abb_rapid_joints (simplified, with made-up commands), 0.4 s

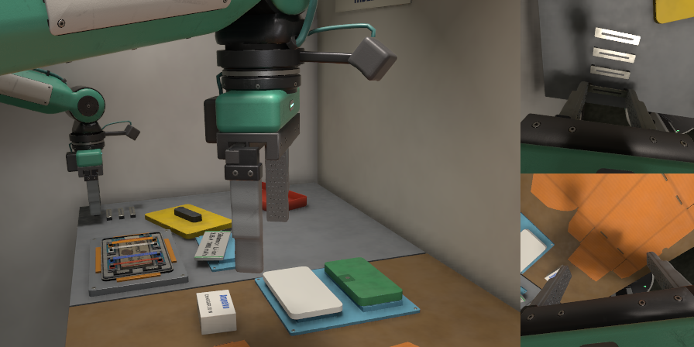R joints 41 10 -63 86 40 -97 60, 530 11 194, 0 0 -100, 0 -100 0, 110. L joints -45 10 42 99 37 -69 -13, 53 568 28, 1 0 -100, 47 -88 0, 55. Torso joints 824. Base. Camera 622 -423 353, -21 95 -24, 98 21 -3
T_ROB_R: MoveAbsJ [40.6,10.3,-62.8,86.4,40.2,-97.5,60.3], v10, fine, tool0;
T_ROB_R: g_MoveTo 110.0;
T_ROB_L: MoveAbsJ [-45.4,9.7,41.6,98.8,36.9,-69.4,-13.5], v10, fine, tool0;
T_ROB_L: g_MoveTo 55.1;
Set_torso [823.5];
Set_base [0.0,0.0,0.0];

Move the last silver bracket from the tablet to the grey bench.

T_ROB_L: MoveAbsJ [-44.3,9.8,40.9,96.5,36.3,-67.9,-14.0], v40, fine, tool0;
T_ROB_L: g_MoveTo 40.1;
Set_base [-0.2,0.1,0.0];
